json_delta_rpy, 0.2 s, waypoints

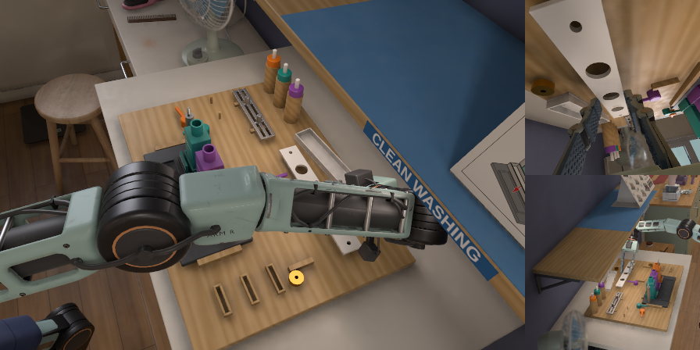R 687 -183 58, 24 66 -71, -94 34 0, 41. Base. Camera 250 -398 671, 48 41 -78, 72 -69 8

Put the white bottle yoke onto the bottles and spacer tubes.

{"arm": {"position": {"x": -24.7, "y": -29.7, "z": 22.0}, "rotation": {"roll": -0.1, "pitch": -0.2, "yaw": 0.1}, "grip": 0.23}, "base": {"forward": 0.3, "left": 0.0, "turn_left": 0.0}}
